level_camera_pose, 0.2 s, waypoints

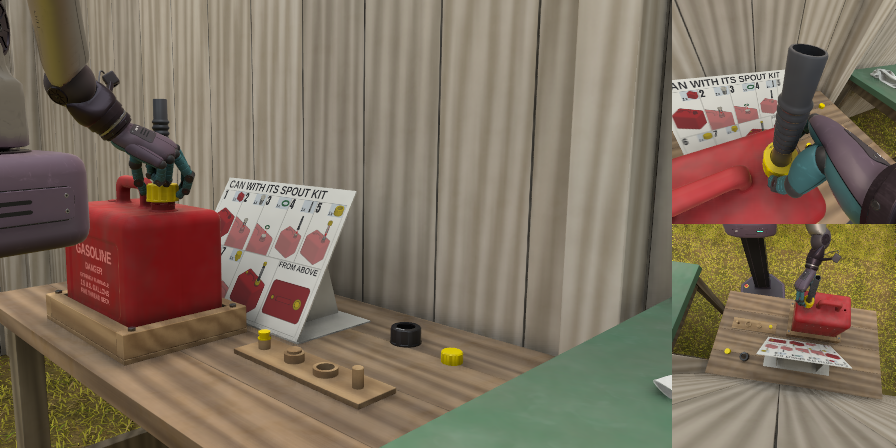R -309 114 1124, -2 89 46, 100 1 1, 50, tips 14 12 125, 23 76 125, 6 77 125, -11 43 56, -22 42 51. Base. Camera 390, 0 16 99, 100 0 0
R423529531498589546600501501050t500500500i500500500m500500500r500500500l500500500 B500500500

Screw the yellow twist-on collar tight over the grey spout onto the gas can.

R422529531523589539586501448035t502519498i499490499m500491498l501500500
